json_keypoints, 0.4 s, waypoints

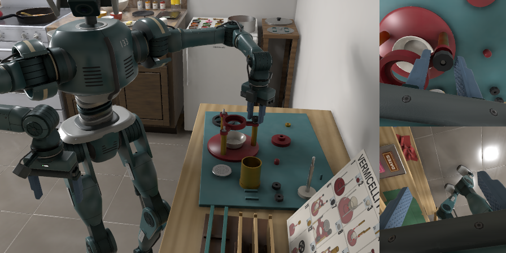R 404 -312 1014, 0 -1 -100, -72 -69 1, 96. L 415 390 991, 0 0 -100, 100 9 0, 35. Base. Camera 1151 -480 1608, -68 53 -50, 62 78 -1
{"right": {"points": [403.9, -310.3, 1133.8, 446.0, -271.8, 1013.4, 362.4, -352.1, 1014.2]}, "left": {"points": [415.8, 390.5, 1110.6, 442.9, 392.9, 990.5, 388.0, 388.0, 990.7]}, "base": [0.0, 0.0, 0.000]}

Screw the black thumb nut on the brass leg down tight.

{"right": {"points": [404.1, -310.3, 1133.2, 446.2, -271.8, 1012.8, 362.6, -352.1, 1013.7]}, "left": {"points": [415.7, 390.8, 1110.7, 431.0, 413.3, 990.6, 400.0, 367.7, 990.8]}}
